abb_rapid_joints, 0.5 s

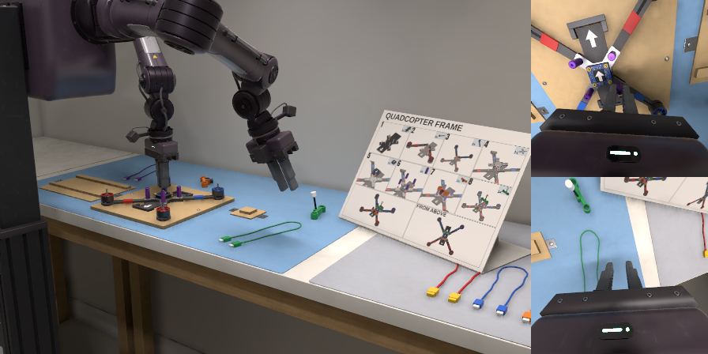R joints 94 104 -119 126 -57 -34 -76, 339 -453 131, 29 -25 -92, -4 -97 25, 22. L joints 102 -7 -137 108 -41 -2 -170, 320 -2 53, 1 1 -100, 14 99 1, 10. Torso joints 868. Base. Camera -601 -1292 494, 69 67 -26, 69 -72 -1
T_ROB_R: MoveAbsJ [94.4,104.2,-118.7,126.5,-57.0,-34.3,-75.9], vmax, fine, tool0;
T_ROB_R: g_MoveTo 22.5;
T_ROB_L: MoveAbsJ [102.2,-6.5,-137.1,108.0,-40.8,-1.9,-169.5], vmax, fine, tool0;
T_ROB_L: g_MoveTo 10.5;
Set_torso [867.7];
Set_base [0.0,0.0,0.0];

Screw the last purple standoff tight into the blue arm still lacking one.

T_ROB_R: MoveAbsJ [94.4,104.2,-118.7,126.5,-57.1,-34.4,-75.7], vmax, fine, tool0;
T_ROB_L: MoveAbsJ [102.2,-6.5,-136.9,107.9,-40.9,-1.7,-169.4], vmax, fine, tool0;
T_ROB_L: g_MoveTo 22.5;
Set_base [0.0,-0.1,0.0];
